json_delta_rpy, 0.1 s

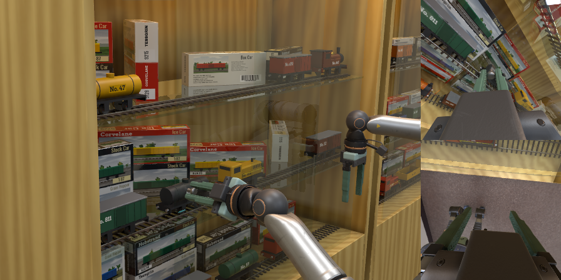R 484 -231 1090, 0 0 -100, 0 -100 0, 80. L 542 441 1251, 98 -16 -12, 0 -58 81, 17. Camera -251 1358 1647, 62 -75 -23, -77 -63 2

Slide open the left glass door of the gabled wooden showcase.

{"left": {"position": {"x": 0.0, "y": -21.9, "z": 0.5}, "grip": 0.00}}
